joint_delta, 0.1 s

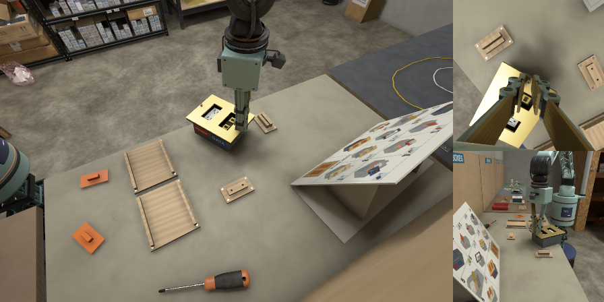R joints 26 56 65 0 59 -165, 922 -436 97, 0 0 -100, -65 -76 0, 14. Torso joints 140. Base. Camera 689 -809 570, 25 52 -82, 89 -45 -1

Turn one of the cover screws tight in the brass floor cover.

R500500500500500475500 B500500500
